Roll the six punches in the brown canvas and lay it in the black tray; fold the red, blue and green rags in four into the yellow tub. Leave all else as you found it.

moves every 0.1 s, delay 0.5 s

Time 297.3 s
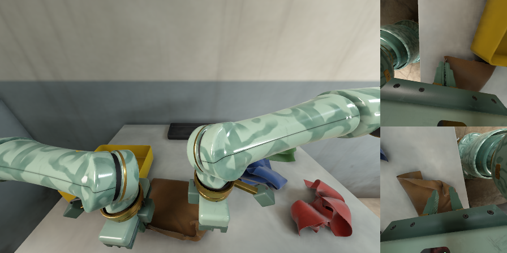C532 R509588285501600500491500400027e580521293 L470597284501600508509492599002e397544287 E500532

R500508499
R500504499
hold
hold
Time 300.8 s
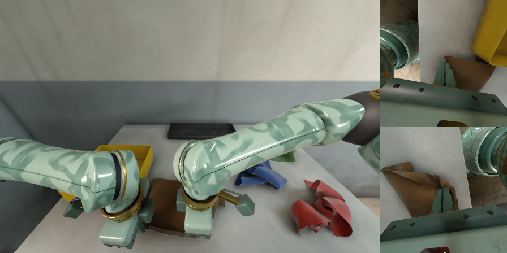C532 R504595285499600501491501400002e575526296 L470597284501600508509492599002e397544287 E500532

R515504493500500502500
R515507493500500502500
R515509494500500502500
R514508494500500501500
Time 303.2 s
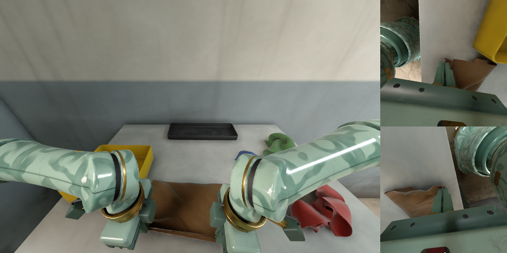C532 R517597278486599501491500400002e595532290 L471597283504600507509493599002e397545287 E500532

R500502499
R495502500
R491501500e486501507
R491501500
R494501500
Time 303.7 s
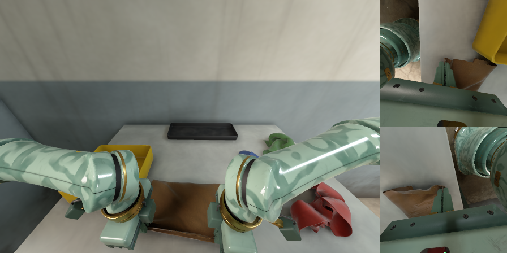C532 R516598278487599501491500400002e594531291 L471597283503600507509493599002e397544287 E500532

hold
hold
hold
R500499500500499500514 L500500500500500500514
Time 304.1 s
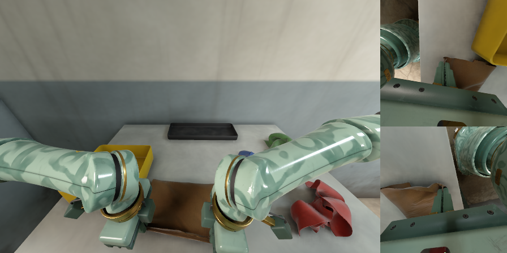C532 R513598278489599501491500400002e590532292 L470597283502600507509492599002e397544287 E500532

hold
R500500499500500500500
R500500499 L500499499
hold
hold
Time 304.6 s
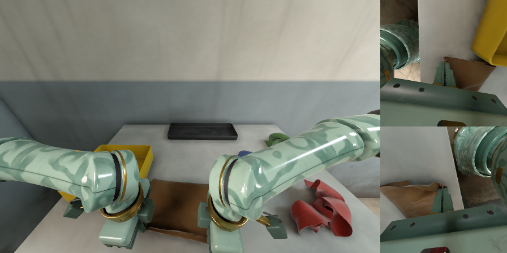C532 R512598279490599501492500400002e588532293 L470597283501600508509492599002e397544287 E500532

hold
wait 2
R500499499 L500499499
R500498496 L500498497
R500496493500500500504 L500495494499500500505
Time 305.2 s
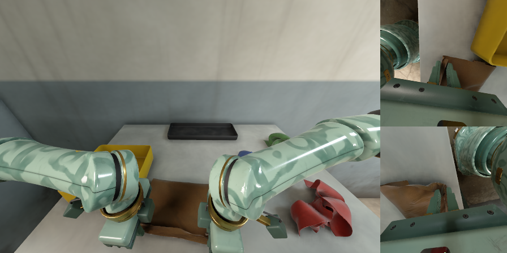C532 R512598279490599501492500400016e588532293 L470597283501600508509492599016e397544287 E500532

R501490492500500498500 L501488494498500500500
R502483494500500495508 L503482496496500501509
R502478500500501493500 L505480502495500501500e506488503
R502477508500501493513 L506481510495500501513
R502482518500500495500 L506487518
R502488526500500498513 L507491524499500500512
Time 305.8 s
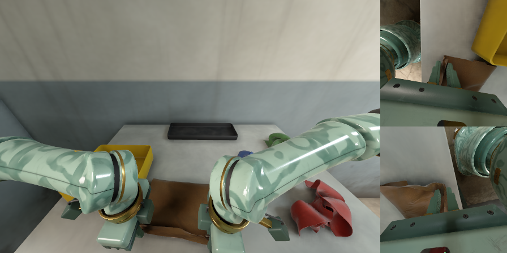C532 R512598277490599501492500400020e588531293 L470596282501600507509493599021e397543287 E500532

R502492530 L508493527
R502493530500500500513 L508493527501500500512
R502492530 L508493527
R502492530500500500509 L507493526501500500510
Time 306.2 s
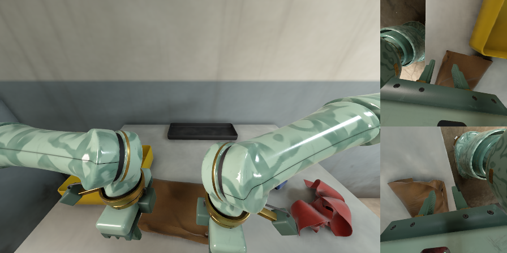C532 R513589278498600501491501400041e584521292 L471588283500600500509500600043e399537288 E500532

R502493528 L507494524
R502494523501500500504 L506495521501500500503
R501495517 L504496515
R500496511 L502497509
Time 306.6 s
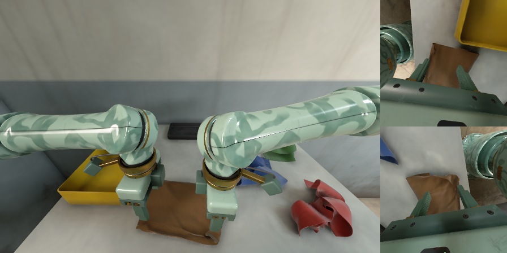C532 R514585290500600500491500400067e586520291 L475585294500600499509501600067e403536290 E500532

L501498504
R500499501 L501499501
hold
hold
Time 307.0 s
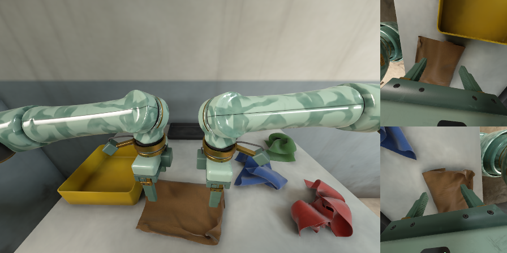C532 R515582301500600500491500400080e586521291 L478582305500600499509501600080e407535292 E500532

R499502500 L500502500
R499506500500500500505 L500506500500500500505
R498510501 L501510501
R497514502500500500507 L502513502500500499504e501515502
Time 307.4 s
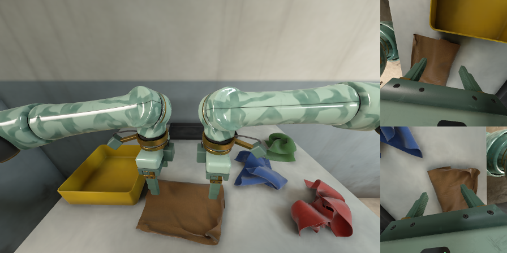C532 R515581305500600500491500400080e586521291 L478581308500600500509500600080e408535293 E500532

R496518504 L502517503
R496520504 L502519503
R497521503500500499500 L502520502
R498520501 L501519501500500500500
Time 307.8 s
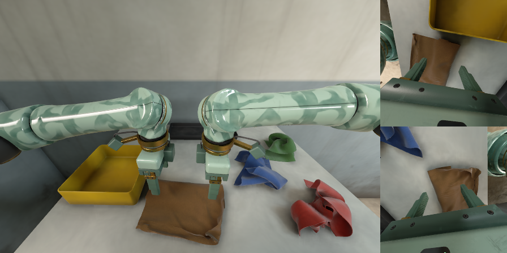C532 R514582305500600501491501400082e586522292 L478583308500600500509500600085e408536293 E500532

R499519500500500500500 L500518500
R500517499 L500516500
R500512499 L500511499
R500507499 L500507499
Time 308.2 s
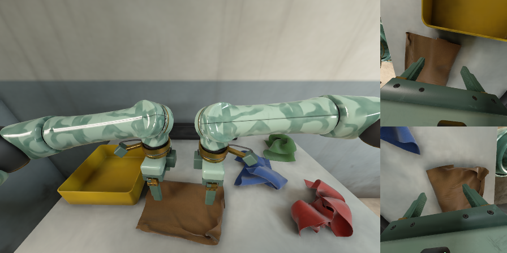C532 R513590306500600500491500400089e584527294 L479590309500600500509500600089e409542293 E500532

R500503499 L500503499
hold
hold
hold
